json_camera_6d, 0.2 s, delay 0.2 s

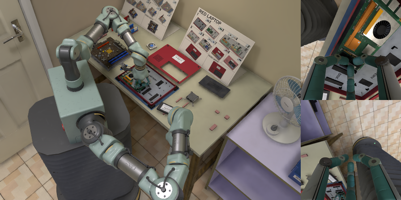R 108 212 1290, -1 61 79, -100 -2 0, 13, tips 0 -15 146, 13 7 146, -13 7 147. L -56 -85 1728, -1 61 79, -27 -76 59, 12, tips 0 14 132, 12 -7 133, -12 -7 132. Base. Camera 2136, 1 -61 -79
{"right": {"position": [0.108, 0.212, 1.290], "rotation": [-0.016, 0.789, -0.615, -1.000, -0.019, 0.003], "gripper": 0.013, "thumb": [0.000, -0.015, 0.146], "index": [0.013, 0.007, 0.146], "middle": [-0.013, 0.007, 0.147]}, "left": {"position": [-0.056, -0.085, 1.728], "rotation": [-0.962, 0.207, -0.178, -0.273, -0.761, 0.589], "gripper": 0.012, "thumb": [0.000, 0.014, 0.132], "index": [0.012, -0.007, 0.133], "middle": [-0.012, -0.007, 0.132]}, "base": [0.000, 0.000, 0.000]}

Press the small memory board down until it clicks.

{"right": {"position": [0.109, 0.212, 1.290], "rotation": [-0.016, 0.788, -0.616, -1.000, -0.018, 0.003], "gripper": 0.014, "thumb": [0.000, -0.015, 0.146], "index": [0.013, 0.008, 0.147], "middle": [-0.013, 0.007, 0.147]}, "left": {"position": [-0.057, -0.083, 1.730], "rotation": [-0.957, 0.219, -0.189, -0.289, -0.758, 0.585], "gripper": 0.012, "thumb": [0.000, 0.014, 0.132], "index": [0.012, -0.007, 0.133], "middle": [-0.012, -0.007, 0.132]}, "base": [0.000, 0.000, 0.000]}
